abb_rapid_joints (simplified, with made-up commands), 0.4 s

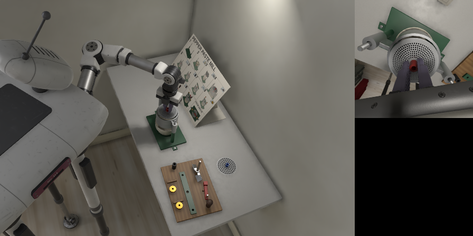R joints -32 104 82 115 74 91 91, 620 -200 172, -1 0 -100, 8 -100 0, 15. Torso joints 585. Camera -199 -634 1304, 56 26 -79, 52 -85 9
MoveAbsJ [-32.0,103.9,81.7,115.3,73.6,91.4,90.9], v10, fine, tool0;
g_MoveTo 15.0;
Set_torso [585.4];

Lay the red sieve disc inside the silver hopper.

MoveAbsJ [-32.0,103.2,82.8,115.9,74.7,90.6,90.6], v30, fine, tool0;
g_MoveTo 0.0;
